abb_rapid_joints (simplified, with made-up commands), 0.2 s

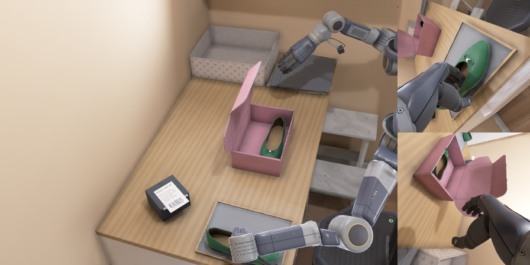R joints 80 74 -65 114 88 -67 -60, 480 -271 1021, 62 -17 -76, 26 97 -1, 67, tips 15 6 124, 21 88 126, 4 88 125, -13 89 122, -27 88 110. L joints 65 68 -53 42 82 -102 -135, 485 517 841, 35 7 -93, 17 98 14, 28, tips 15 -25 124, 21 -68 125, 4 -69 125, -12 -69 122, -28 -71 109. Torso joints 516. Base. Camera 288 1150 2009, 30 -66 -69, -94 -33 -9
T_ROB_R: MoveAbsJ [79.7,73.6,-65.1,114.3,88.3,-66.9,-59.5], v10, fine, tool0;
T_ROB_R: g_MoveTo 67.1;
T_ROB_R: Set_thumb [15.1,5.8,124.3];
T_ROB_R: Set_index [20.7,88.1,125.6];
T_ROB_R: Set_middle [4.3,87.7,125.4];
T_ROB_R: Set_ring [-12.6,89.1,121.9];
T_ROB_R: Set_little [-27.1,87.8,109.6];
T_ROB_L: MoveAbsJ [64.6,68.2,-53.3,41.8,82.4,-101.8,-134.6], v10, fine, tool0;
T_ROB_L: g_MoveTo 28.3;
T_ROB_L: Set_thumb [15.0,-25.3,124.2];
T_ROB_L: Set_index [21.1,-68.5,125.3];
T_ROB_L: Set_middle [3.7,-68.7,124.7];
T_ROB_L: Set_ring [-12.4,-69.0,121.5];
T_ROB_L: Set_little [-27.7,-70.9,109.0];
Set_torso [516.2];
Set_base [0.0,0.0,0.0];

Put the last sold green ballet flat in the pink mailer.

T_ROB_R: g_MoveTo 67.5;
T_ROB_R: Set_thumb [15.3,5.8,124.2];
T_ROB_R: Set_index [20.7,88.3,125.6];
T_ROB_R: Set_middle [4.3,87.9,125.5];
T_ROB_R: Set_ring [-12.6,88.9,121.9];
T_ROB_R: Set_little [-28.0,90.9,109.0];
T_ROB_L: MoveAbsJ [64.7,67.7,-53.4,41.8,82.1,-101.4,-134.9], v30, fine, tool0;
T_ROB_L: g_MoveTo 28.4;
T_ROB_L: Set_thumb [15.2,-24.8,124.2];
T_ROB_L: Set_index [21.1,-67.9,125.3];
T_ROB_L: Set_ring [-12.3,-69.3,121.5];
T_ROB_L: Set_little [-27.7,-71.0,109.0];
